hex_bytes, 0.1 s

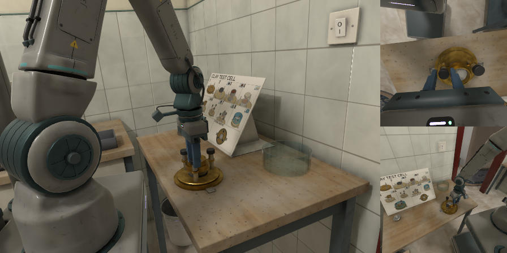R -15 290 615, 0 100 -1, -35 0 94, 33. Base. Camera 372, -3 30 96, 100 9 0

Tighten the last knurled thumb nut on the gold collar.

8048037FE8147EE542B3C800800800
